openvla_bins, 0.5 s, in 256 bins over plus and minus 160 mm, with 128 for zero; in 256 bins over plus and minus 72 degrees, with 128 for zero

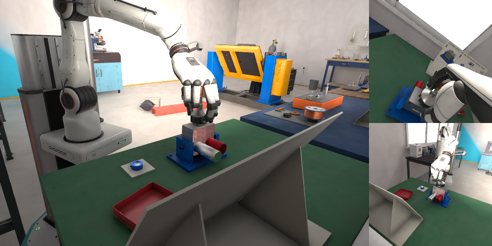R 47 -30 725, -1 93 36, 58 29 -76, 67, tips 22 22 177, 33 110 178, 9 110 178, -14 57 93, -30 55 85. Camera 381, 3 -94 -34

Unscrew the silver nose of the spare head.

128 128 128 126 208 158 124 128 128 128 128 128 128 128 128 128 128 128 128 128 128 128
